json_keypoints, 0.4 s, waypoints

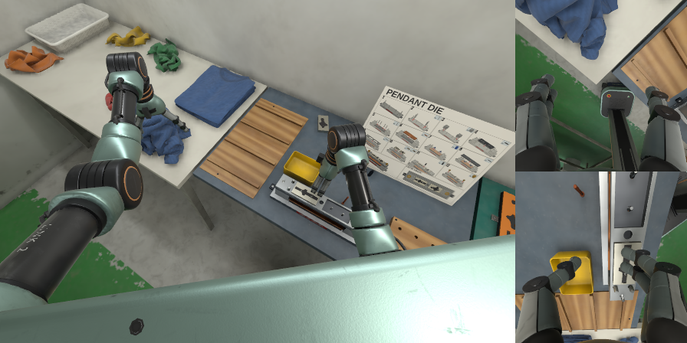R 436 -274 129, -1 1 -100, -77 64 1, 57, tips 0 -38 145, 12 36 146, -12 36 146. L 655 237 220, 0 0 -100, 0 -100 0, 126, tips 0 75 145, 12 -74 147, -12 -74 147. Base. Camera 117 -10 808, 50 -7 -86, -14 -99 0
{"right": {"points": [436.6, -274.4, 248.6, 465.5, -298.3, 128.3, 406.1, -249.3, 128.9], "thumb": [0.0, -37.8, 145.4], "index": [11.5, 36.3, 146.3], "middle": [-11.5, 36.2, 146.2]}, "left": {"points": [655.2, 236.9, 339.7, 655.2, 164.0, 219.6, 655.2, 310.1, 219.8], "thumb": [0.0, 75.1, 145.4], "index": [11.5, -74.1, 146.5], "middle": [-11.5, -74.1, 146.5]}, "base": [0.0, 0.0, 0.000]}

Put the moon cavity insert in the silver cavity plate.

{"right": {"points": [438.9, -274.3, 247.8, 467.9, -298.4, 127.4, 408.0, -249.0, 128.2], "thumb": [0.0, -38.5, 145.4], "index": [11.5, 36.7, 146.3], "middle": [-11.5, 36.6, 146.2]}, "left": {"points": [657.2, 237.1, 338.5, 657.0, 164.2, 218.4, 657.0, 310.3, 218.6]}, "base": [65.6, -19.1, 0.141]}
